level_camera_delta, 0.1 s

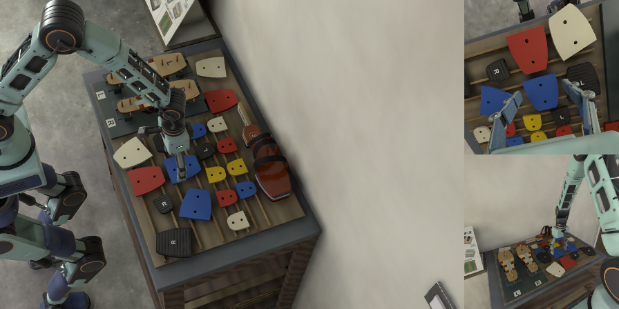R -95 1546 949, -1 100 0, -37 0 93, 99. Base. Camera 1612, 4 84 54, 100 -5 0

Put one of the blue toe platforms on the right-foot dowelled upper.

R502515499 B500500500
